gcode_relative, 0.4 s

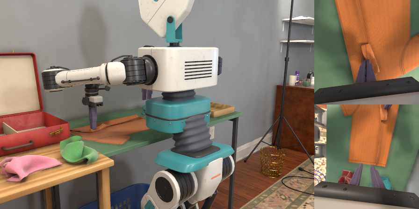R 386 -109 142, 9 0 -100, 100 2 9, 30. L 456 187 21, 1 0 -100, -100 -1 -1, 3. Base. Camera -763 853 421, 73 -66 -20, -67 -74 0

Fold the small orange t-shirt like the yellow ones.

T2 G91 G1 X-4.9 Y0.4 Z13.6 A0.1 B-1.9 C0.5 S0.5
